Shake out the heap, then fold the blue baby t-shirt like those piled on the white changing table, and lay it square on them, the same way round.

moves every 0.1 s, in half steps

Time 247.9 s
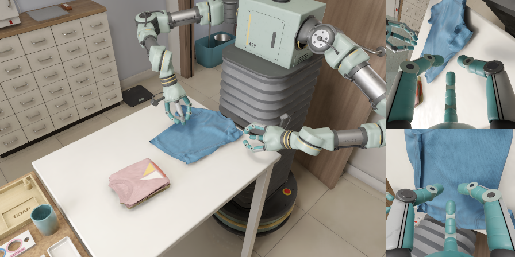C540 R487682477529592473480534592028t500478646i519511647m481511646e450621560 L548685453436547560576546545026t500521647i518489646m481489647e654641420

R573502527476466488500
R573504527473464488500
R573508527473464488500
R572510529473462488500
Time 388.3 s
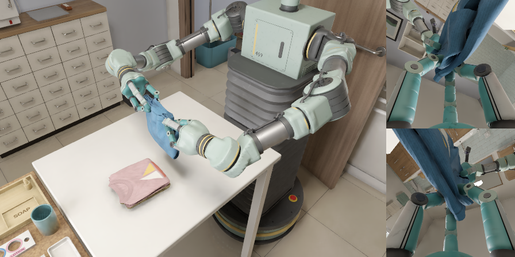C540 R462640436551521416549414509004t500495645i516507647m494505644e463651545 L479640414435521573477586455003t500505644i516494647m494495644e578607401

R503560503e503558494 L503558503e489568503
R502552504e501552493 L503552503500500500500e489562503
R502546504e501548493 L503546503e489558503
R503544503e501546493 L504544501e490556505
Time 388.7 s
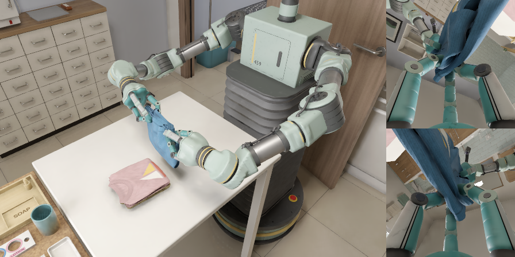C540 R462649437551521416550414509004t500495645i516507647m494505644e464661545 L479649414435521573477586455003t500505644i516494647m494495644e578617401

R501544501e500546492 L503544503e490556505
R501544501e498546493 L503544503e490556505
R501536501e497542492 L503536503e490552505
Re498528493 L503520503
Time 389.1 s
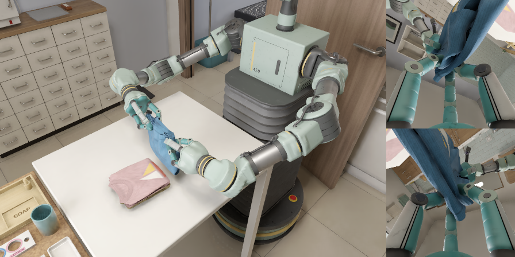C540 R462658436551521416550414509004t500495645i516507647m494505644e463669545 L479658414435521573477586455003t500505644i516494647m494495644e578625401

hold
hold
L504498504
R503500503
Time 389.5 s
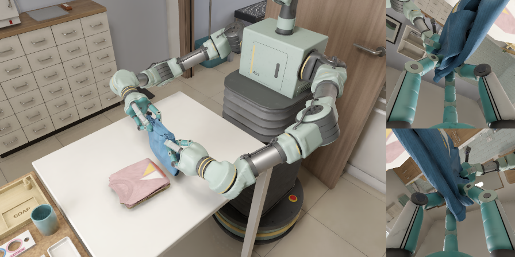C540 R462658437551521416550414509004t500495645i516507647m494505644e463670544 L479658414435521573477586455003t500505644i516494647m494495644e578627401

hold
hold
hold
hold
R499502501503500500500 L500502500500498497500
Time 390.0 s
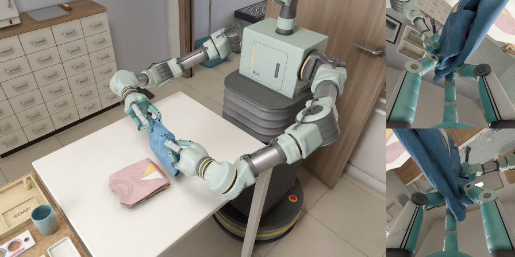C540 R462658436551521416550414509004t500495645i516507647m494505644e463671544 L479659414435521573477586455003t500505644i516494647m494495644e578627401

R496508499504500498500 L499508499501494496500
R493514496507502496500 L494514497503492491500
R491516495507502496500 L493516496503490491500
R491514495510502495500 L491514495504488490500
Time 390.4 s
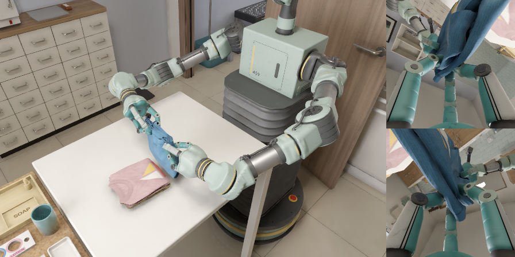C540 R461661436551523417548412505004t500495645i516507647m494505644e463670544 L477661413433523571482588455003t500505644i516494647m494495644e578627401

R490510493510504495500 L489512495504486490500
R487508491511506494500 L488508492504486487500
R485506489512508493500 L487506491505484486500
R483506486515510490500 L483504489507482484500e489506503
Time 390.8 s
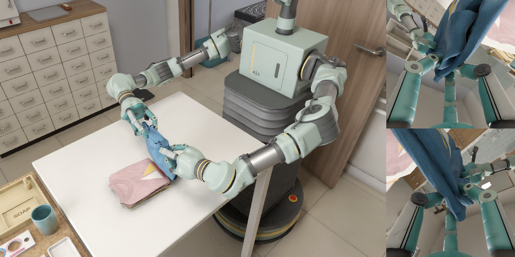C540 R458663434549526417544410498004t500495645i516507647m494505644e463668542 L475663411429526566493590457003t500505644i516494647m494495644e578626401

R480504484517512488500 L480504487508480483500
R478504482518514487500 L477504484509480481500
R477502481518516487500 L477502481511478480500
R475504480518518487500 L475502482513478480500
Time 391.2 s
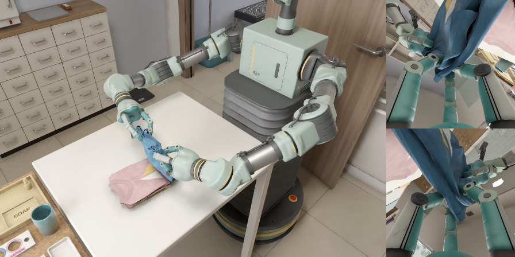C540 R454664431545531416536408486004t500495645i516507647m494505644e463665539 L470664408425531559507592462003t500505644i516495646m494495644e577626402

R472502480518518484500 L475502482513476480500
R474504481518518484500 L475506482515476481500e475510509
R477508481516518482500 L477508481515476481500e476510511
R480510481516518482500 L478512482516476482500e476512511
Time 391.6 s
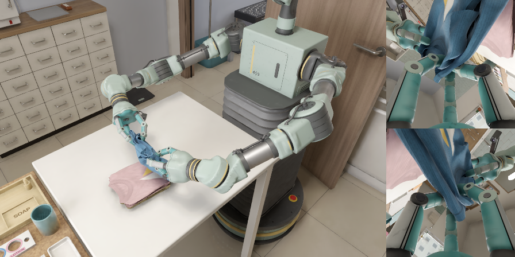C540 R449666427539534415525407474004t500495645i516507647m494505644e463662536 L466666404421535551523593471003t500505644i516495646m494495644e574625403

R481512482516516482500 L480512484515476484500e476508511
R481514485515516484500 L480514487516476485500e478514509
R483516486514516485500 L481514488515478487500e479520508
R485516486511514485500 L485514489514480488500e480520506
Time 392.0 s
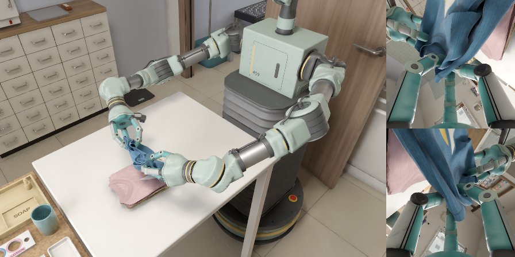C540 R445669424535538414513408464004t500495645i516507647m494505644e464661532 L462669402418537544534593484003t500505644i516495646m494495644e572626404

R487514488509514487500 L487514491512482490500
R487512491508512488500 L488514492511484491500
R491512492508512488500 L490512493511484491500
R493510493507510490500 L493510496510486493500
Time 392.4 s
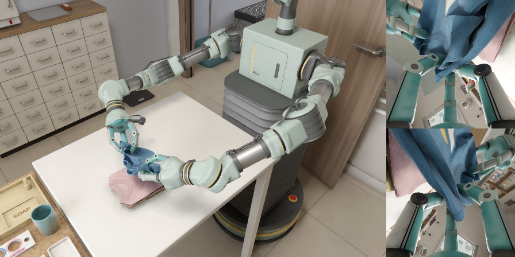C540 R443671422533539414505408460004t500495645i516507647m494505644e464660530 L459671400417539540539592492003t500505644i516495646m494495644e571627405

R494510495507508490500 L493510496508488494500
R496508496505508491500 L494508497508490494500
R497506497504506493500 L496508496507492496500
R499504499 L499504499506494497500
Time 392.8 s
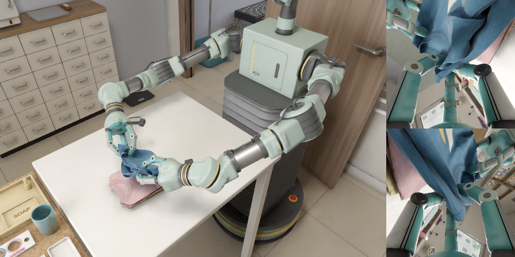C540 R441673421531540414498410457004t500495644i516507647m494505644e465660528 L458673399416541536543590500003t500505644i516495646m494495644e569627406

R500502500501502499500
hold
hold
L503496503
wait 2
R504496504
R504494504
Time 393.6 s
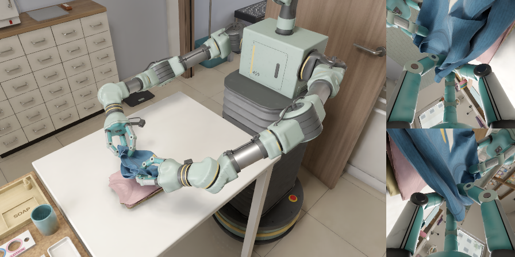C540 R441674421531541414497410456004t500495644i516507647m494505644e465660528 L458674398416540536544590501003t500505644i516495646m494495644e569628406

hold
R504496504
hold
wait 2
R501498501501502499500 L501500501501498499500
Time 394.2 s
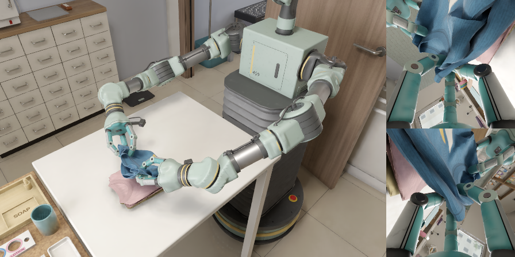C540 R441674421530541414497410456004t500495644i516507647m494505644e465660528 L458674399416540536544590501003t500505644i516495646m494495644e569628406

R500502500501504496500 L500502500503496497500
R497504497503506494500 L497506497504492498500
R496508496503506494500 L496508496506490497500
R496510496503508494500 L494510495508490497500
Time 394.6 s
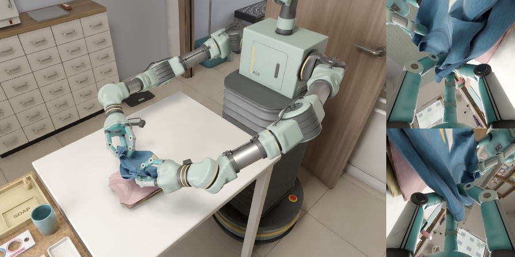C540 R440675420529541414494411456004t500495644i516507647m494505644e465660528 L457675398415541534545589504003t500505644i516495646m494495644e569628406

R494512495504508493500 L493512496508488497500
R491516495504510490500 L491516495510486495500
R490520493505512489500 L490520493510484495500
R488522492507512487500 L490522490513484495500
